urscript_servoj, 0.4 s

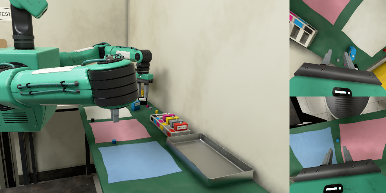R joints 100 36 -90 130 100 -89 80, 400 -98 111, 0 0 -100, -23 97 0, 34. L joints 103 53 -98 109 98 -90 96, 548 265 109, 0 0 -100, -65 76 0, 39. Torso joints 503. Base. Camera 409 -997 428, 12 96 -25, 99 -11 2
servoj([1.7508, 0.6299, -1.5769, 2.2656, 1.7430, -1.5540, 1.4043]) # right
rq_move(176) # right
servoj([1.7946, 0.9289, -1.7058, 1.9106, 1.7067, -1.5695, 1.6829]) # left
rq_move(164) # left
set_torso([0.503])
set_base([0.000, 0.000, 0.0000])

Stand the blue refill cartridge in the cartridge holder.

servoj([1.7512, 0.6303, -1.5768, 2.2637, 1.7439, -1.5549, 1.4021]) # right
servoj([1.7929, 1.1060, -1.7194, 1.9828, 1.6774, -1.5842, 1.6978]) # left
